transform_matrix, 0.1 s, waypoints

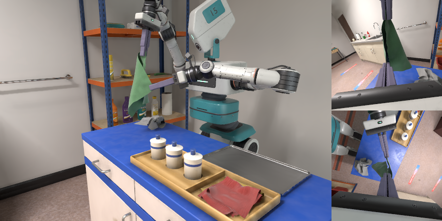R 495 -36 393, 22 1 -98, 95 24 22, 2. L 497 35 245, 60 -74 -31, -80 -59 -12, 2. Base. Camera 1114 934 404, -59 -77 -24, -79 61 -1
right matrix: -0.240 0.946 0.220 0.495 0.970 0.243 0.011 -0.036 -0.043 0.216 -0.975 0.393; gripper: 0.002
left matrix: 0.094 -0.798 0.595 0.497 -0.319 -0.591 -0.741 0.035 0.943 -0.120 -0.310 0.245; gripper: 0.002
base: 0.000 0.000 0.000

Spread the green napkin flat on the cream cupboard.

right matrix: -0.458 0.856 0.237 0.502 0.883 0.469 0.015 -0.042 -0.099 0.216 -0.971 0.390; gripper: 0.000
left matrix: 0.108 -0.821 0.561 0.500 -0.389 -0.554 -0.736 0.042 0.915 -0.138 -0.379 0.252; gripper: 0.000
base: 0.001 0.000 0.000
